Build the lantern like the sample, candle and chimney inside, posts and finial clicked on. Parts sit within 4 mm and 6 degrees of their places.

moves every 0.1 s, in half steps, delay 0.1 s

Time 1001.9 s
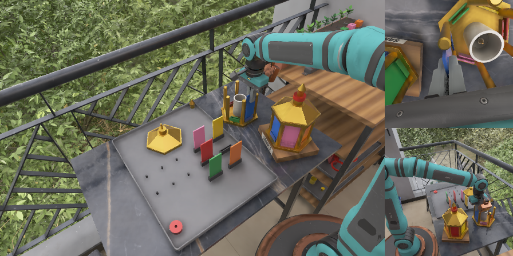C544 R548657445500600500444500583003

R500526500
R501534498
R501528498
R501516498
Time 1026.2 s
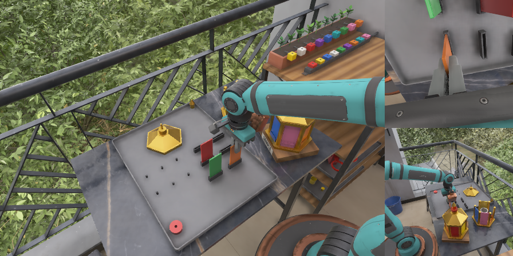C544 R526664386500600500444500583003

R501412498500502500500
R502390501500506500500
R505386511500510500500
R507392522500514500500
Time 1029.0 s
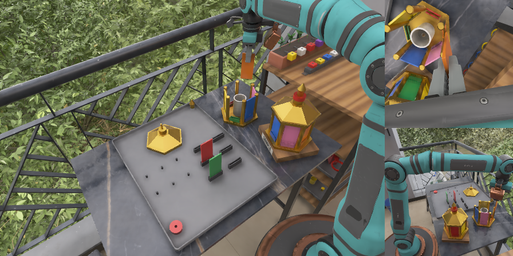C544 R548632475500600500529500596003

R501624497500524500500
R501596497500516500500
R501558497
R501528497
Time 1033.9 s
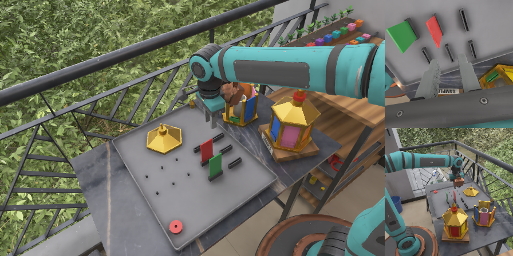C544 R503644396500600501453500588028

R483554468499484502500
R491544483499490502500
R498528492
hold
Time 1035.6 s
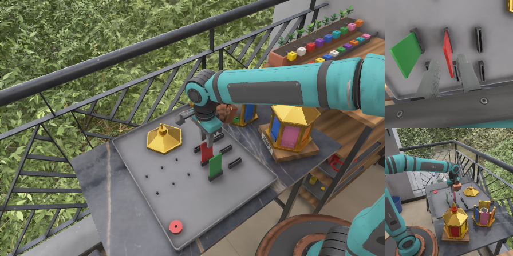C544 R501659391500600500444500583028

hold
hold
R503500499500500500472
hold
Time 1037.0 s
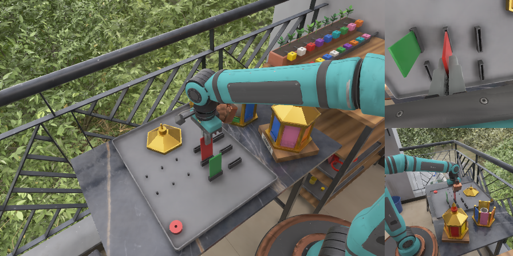C544 R501653392500600500445500583003

R524416562
R530424578
R535430595
R540434609
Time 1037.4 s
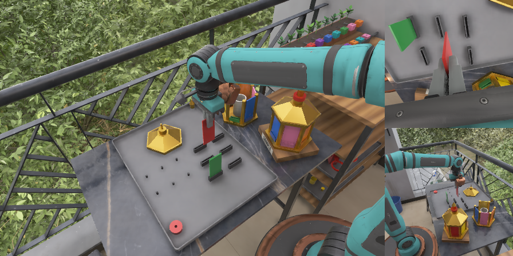C544 R504640402500600500444500583003

R544438621
R547444628
R549450632
R550454634
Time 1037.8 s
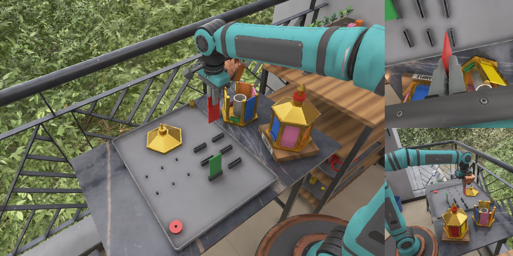C544 R510632418500600500444500583003

R551458635
R550460637
R550462637
R549462636
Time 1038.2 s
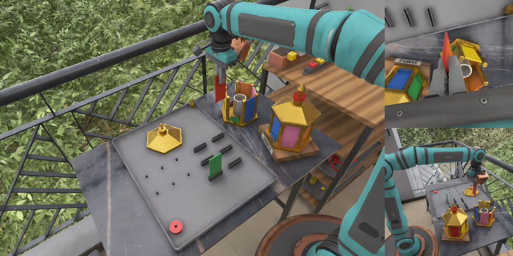C544 R518625439500600500444500583003

R547466630
R546472622
R541490604
R533512587
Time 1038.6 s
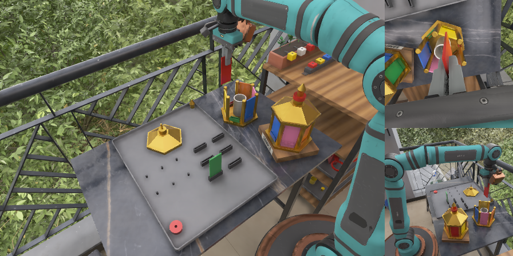C544 R525620460500600500444500583003

R524540562
R517566543
R511596524
R505618511
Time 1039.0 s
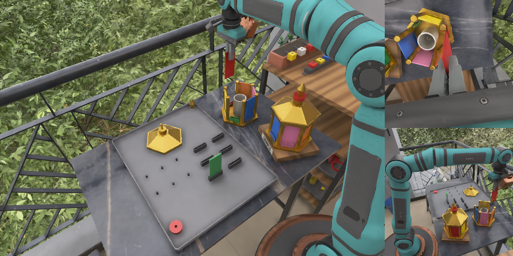C544 R529626473500600500444500583003

R502632504
R500636500
R501618498
R501590498
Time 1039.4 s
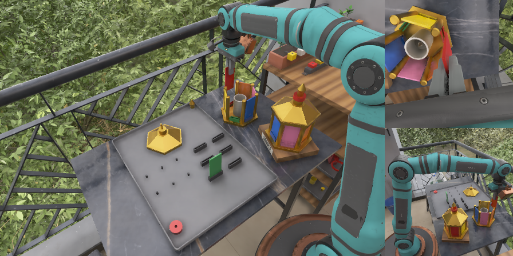C544 R530647474500600500444500583003

R502554497
hold
hold
hold
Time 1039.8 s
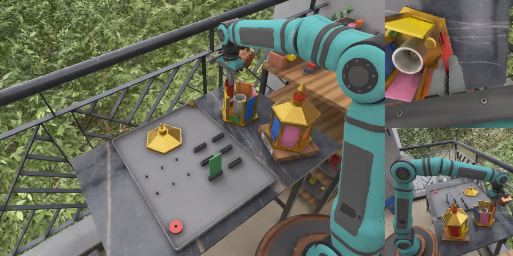C544 R530656474500600500444500583003

hold
hold
R506500487
R512502479
R513502477
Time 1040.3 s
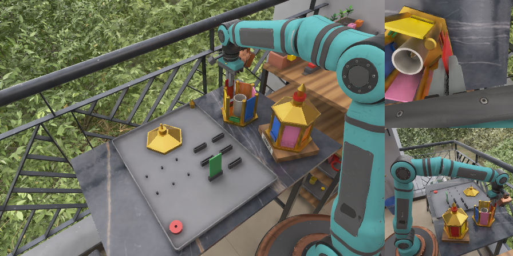C544 R530656473500600500444500583003

R511502483
R507508490
R503516495
R502526497
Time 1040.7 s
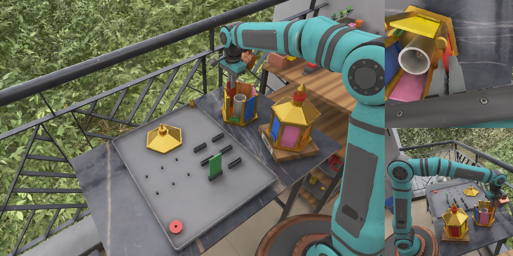C544 R532657471500600500444500583003

R501532498
R501526498
R501516498
hold
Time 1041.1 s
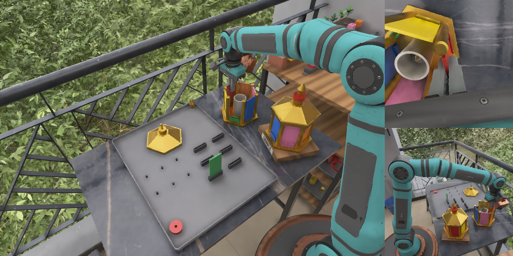C544 R532662470500600500444500583003

hold
hold
R501500498500498500525
hold
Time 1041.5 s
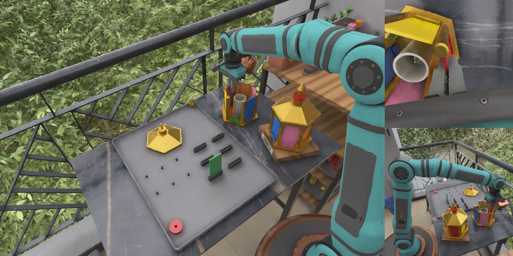C544 R532663470500600500444500583003

hold
hold
R501484498
R501462498
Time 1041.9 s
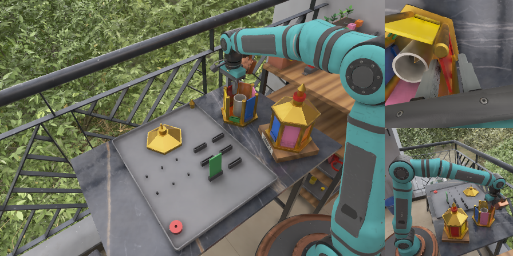C544 R532663470500600500444500583028

R499436497
R499414497
R496408488
R494418474
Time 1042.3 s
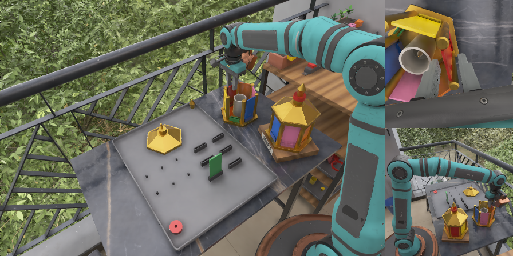C544 R532654470500600500444500583028

R488432451
R482446423
R476458397
R471466376499502502500
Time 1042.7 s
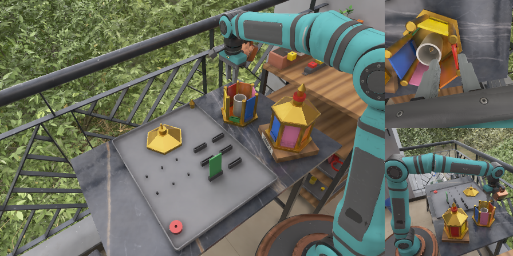C544 R530643462500600500444500583028

R467472364
R465480355
R465484351
R463488350500500500500
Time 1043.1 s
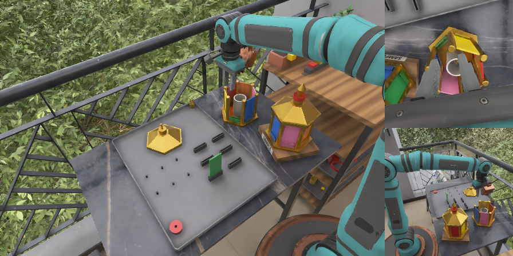C544 R524639441500600500445500583028

R464490351
R464494351
R464498351
R464502351
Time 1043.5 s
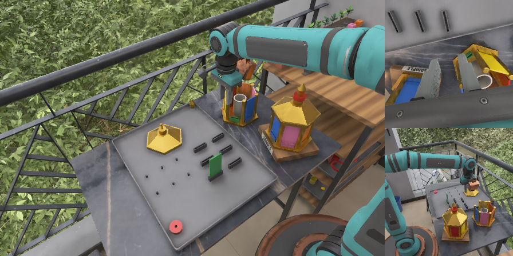C544 R518638418500600501445500583028

R464506351
R464512351
R465518357
R468528368
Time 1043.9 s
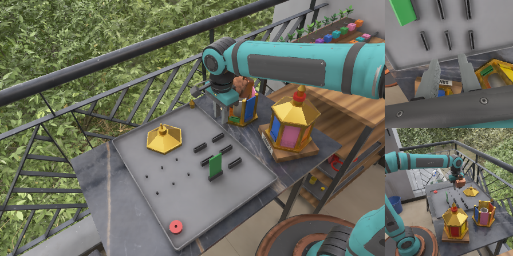C544 R513640395500600501445499583028

R474536387
R479544409
R484550434
R490554457
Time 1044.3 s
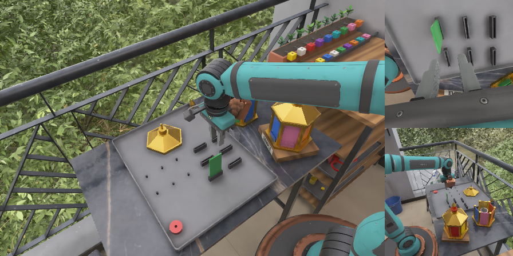C544 R508645378500600501445499583028

R494546477
R499530490
hold
hold
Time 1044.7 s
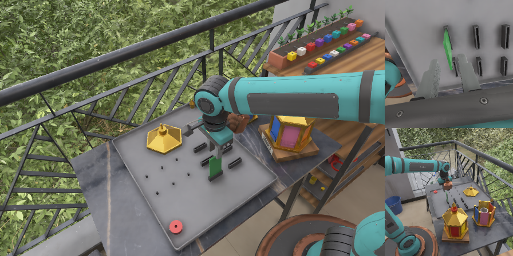C544 R507652374500600500445500583028

hold
hold
R501522498
R501544498
R502562497
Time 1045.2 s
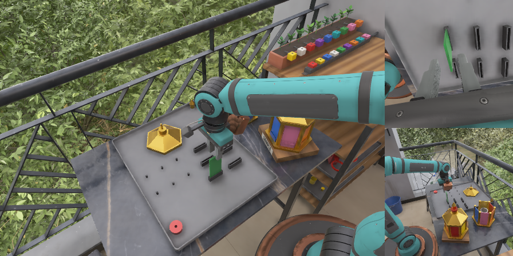C544 R507654374500600500445500583028

R501562498
R502544497
R501524498
hold
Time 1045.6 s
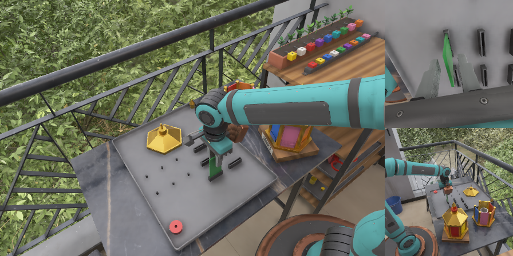C544 R507663374500600500445500583028

R503502499500500500472
hold
hold
hold
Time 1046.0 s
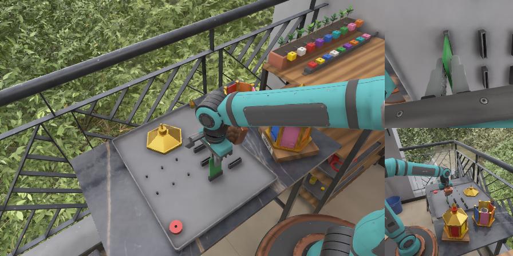C544 R507664374500600500445500583003

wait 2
R501476498
R501452498
R502424501500504500500
R504410508500508500500
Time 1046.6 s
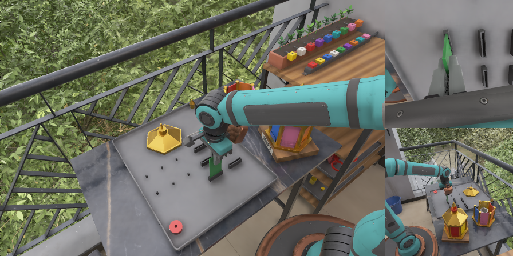C544 R507662374500600500445500583003

R511414524500516500500
R518428542500524500500
R528446569500532500500
R534460591500540500500
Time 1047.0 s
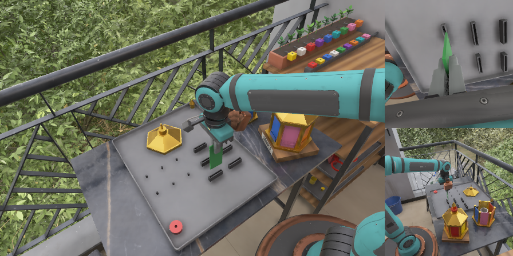C544 R509648378500600500452500588003

R541472609500546500500
R545482619500550500500
R548488623502552501500
R549494625502552501500
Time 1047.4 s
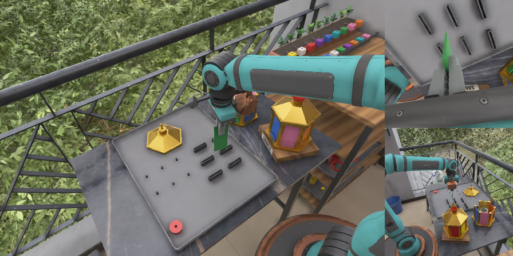C544 R515644395500600499475501597003

R548500625502552498500
R548504626502552498500
R547510626502552498500
R547512624502552500500
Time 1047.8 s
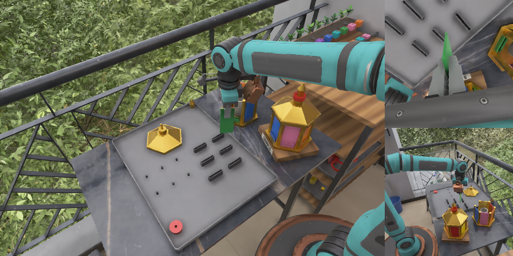C544 R522644414500600500503500600003

R544520619500550500500
R541528609500548500500
R536536593500542500500
R529542573502536499500
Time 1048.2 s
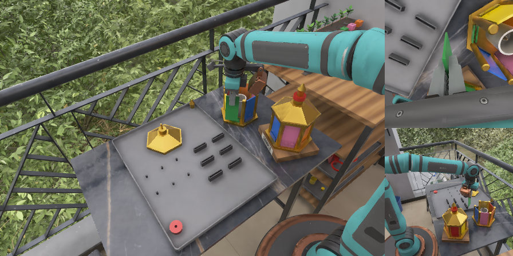C544 R528647433500600499530501595003

R521546548502526499500
R512546525502518499500
R505534511
hold
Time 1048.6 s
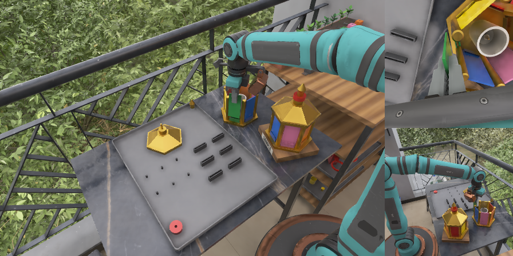C544 R532655441500600500543500590003

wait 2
R502498499
hold
R503498501
R507500510
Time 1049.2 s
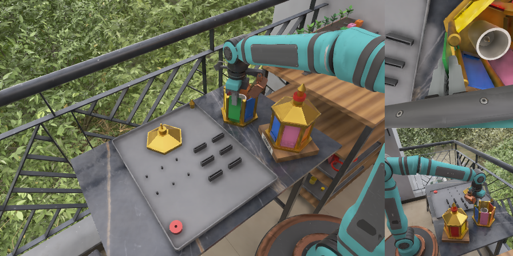C544 R532656441500600500544500590003

R510502520
R510504520
R507504514
R505508506
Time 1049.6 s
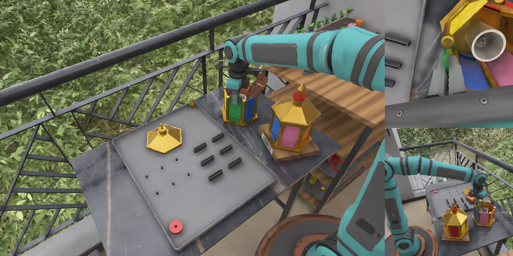C544 R533657444500600500544500590003

R504514503
R503526501
R502534499
R502528499
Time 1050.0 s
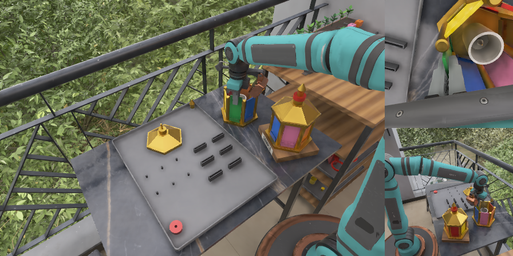C544 R533660445500600500544500590003

hold
hold
hold
R501502497500500500525
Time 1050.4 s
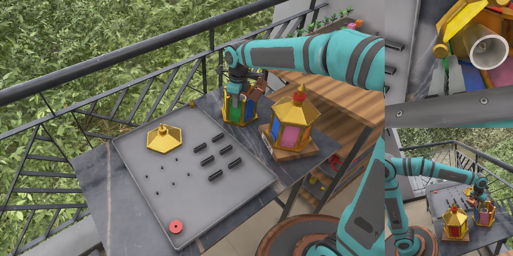C544 R533663445500600500544500590003

hold
hold
hold
R502494499
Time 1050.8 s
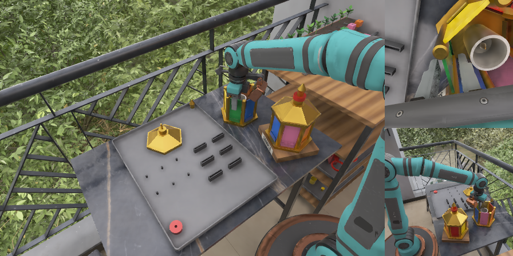C544 R533663445500600500544500590028

R500476500
R500454500
R499428498
R496416497500498500500
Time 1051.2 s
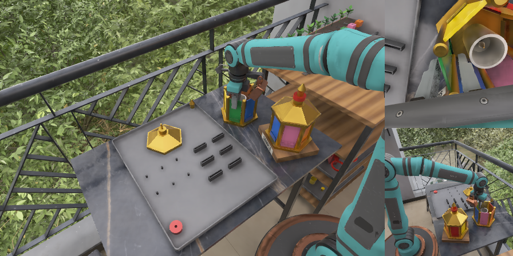C544 R533659445500600500544500590028

R487418495500492500500
R473432491500484500500
R450446484500476500500
R428458477500470500528
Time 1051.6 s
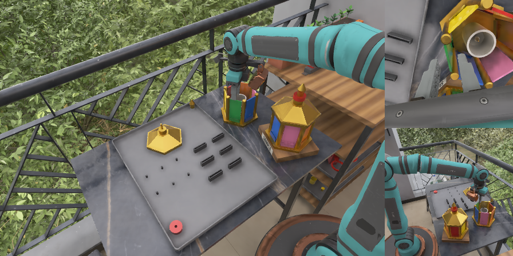C544 R531649444500600500541500591028

R404470471500464500500
R385478465500458500500
R371486460500454500500
R364492459500450502500
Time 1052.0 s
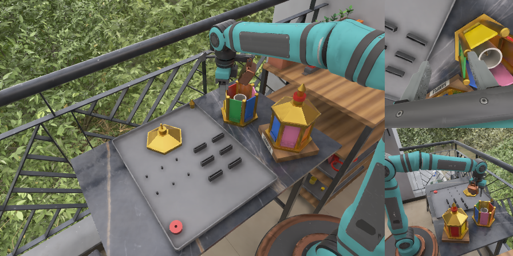C544 R518643441500600500524500597056

R362498458500450502500
R362502457500450502500
R362508457500450500500
R363512458500450502500
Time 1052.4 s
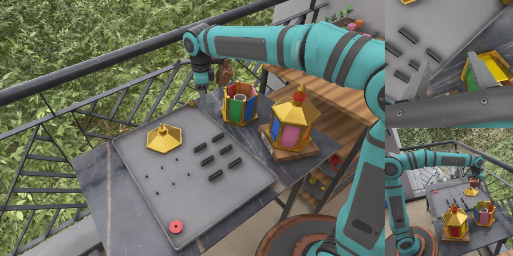C544 R494643434500600500494500600056

R367518459500452502500
R372524463500454502500
R385530465500458502500
R399536469499460502500
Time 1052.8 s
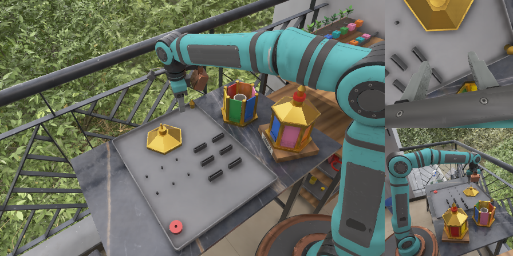C544 R475646428500600500471500596056

R418544474499464502500
R434550480499468502500
R455552487500474500500
R474550490500482500500
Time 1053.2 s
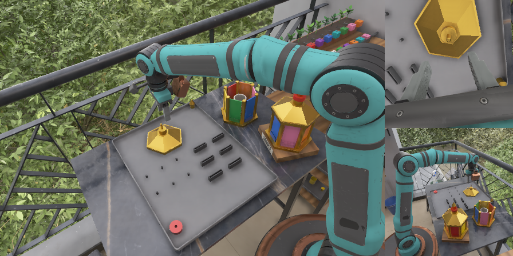C544 R461652424500600500452500588056

R487534495
hold
R499504497499498502500
R501500498
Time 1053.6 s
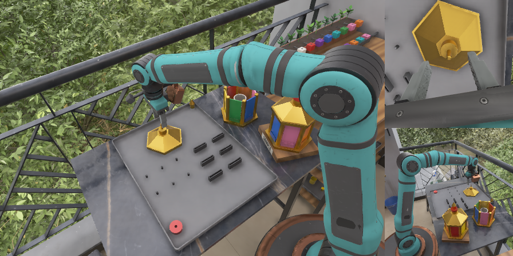C544 R457659423500600500445500584056

hold
hold
R503510499
R503526499
